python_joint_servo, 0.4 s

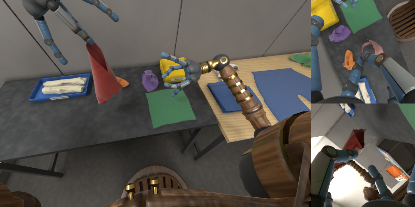R joints 75 49 -75 117 119 -74 -144, 562 -148 209, 0 97 -26, -100 0 0, 40, tips 0 -30 179, 146 0 157, 0 30 179, -146 0 157. L joints 50 96 -52 109 -60 100 -89, 561 141 444, 0 -42 -91, -94 -30 14, 0, tips 0 8 180, 115 0 177, -2 -8 183, -116 0 177. Torso joints 264. Base. Head -10 54. Camera 108 -13 649, 58 -10 -81, -17 -99 0
right.servo_j([1.301, 0.862, -1.301, 2.039, 2.078, -1.294, -2.522])
right.gripper.move(0.040)
right.move_thumb(0.000, -0.030, 0.179)
right.move_index(0.146, 0.000, 0.157)
right.move_middle(0.000, 0.030, 0.179)
right.move_ring(-0.146, 0.000, 0.157)
left.servo_j([0.865, 1.673, -0.900, 1.900, -1.047, 1.747, -1.558])
left.gripper.move(0.000)
left.move_thumb(0.000, 0.008, 0.180)
left.move_index(0.115, 0.000, 0.177)
left.move_middle(-0.002, -0.008, 0.183)
left.move_ring(-0.116, 0.000, 0.177)
torso.move(0.264)
base.move(0.000, 0.000, 0.000)
head.move(-0.172, 0.942)

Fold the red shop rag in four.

right.servo_j([1.287, 0.817, -1.327, 2.101, 2.031, -1.228, -2.474])
right.gripper.move(0.032)
right.move_thumb(0.000, -0.025, 0.177)
right.move_index(0.144, 0.000, 0.160)
right.move_middle(0.000, 0.024, 0.177)
right.move_ring(-0.144, 0.000, 0.159)
left.servo_j([0.881, 1.695, -0.922, 1.900, -1.032, 1.721, -1.699])
left.move_thumb(0.000, -0.009, 0.171)
left.move_index(0.116, 0.000, 0.177)
left.move_middle(0.000, 0.019, 0.168)
